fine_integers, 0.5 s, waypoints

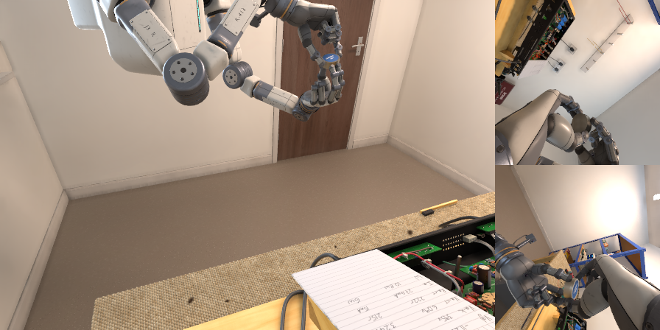R 485 26 409, 56 -12 -82, 52 82 24, 24, tips 16 19 124, 15 71 125, 7 43 66, -10 40 59, -21 40 53. L 487 29 388, 3 -31 95, -68 69 25, 32, tips 16 -23 124, 22 -69 125, 7 -70 125, -10 -43 56, -22 -42 50. Camera 632 -696 533, -39 76 -51, 89 45 -1
48468,2608,40934,7944,24017,879,2354,1590,1873,12425,1484,7119,12494,657,4337,6643,-957,3995,5877,-2121,3988,5331,48715,2912,38775,3088,-864,7495,3191,1603,-2285,12444,2234,-6945,12513,653,-7007,12512,-1013,-4285,5581,-2229,-4176,5033

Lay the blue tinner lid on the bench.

48505,-5065,42187,7944,23982,889,874,1591,3049,12225,1658,6038,12250,657,4441,6289,-1008,4123,5682,-2110,4062,5212,48753,2933,38675,3107,-836,7496,1695,1709,-5082,11547,2141,-5587,12190,606,-5544,11934,-1023,-4300,5572,-2201,-4177,5020
